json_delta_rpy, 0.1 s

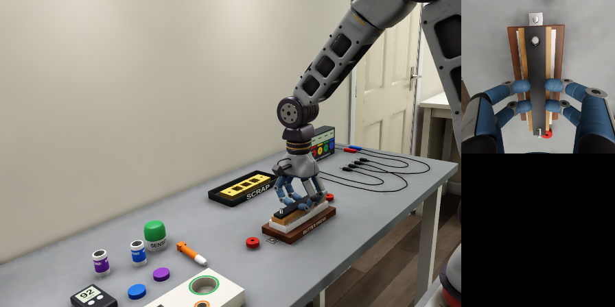R 716 30 49, 0 0 -100, 100 -1 0, 19, tips 18 -18 129, 18 17 129, -18 17 129, -18 -17 130. Base. Camera 189 740 483, 70 -64 -30, -69 -72 -7

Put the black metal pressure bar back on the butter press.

{"arm": {"grip": 0.13, "thumb": {"thumb_x": -0.3, "thumb_y": -5.0, "thumb_z": 2.0}, "index": {"index_x": 0.0, "index_y": 7.5, "index_z": 4.5}, "middle": {"middle_x": 0.0, "middle_y": 8.0, "middle_z": 4.9}, "ring": {"ring_x": 0.0, "ring_y": -8.1, "ring_z": 4.9}}}
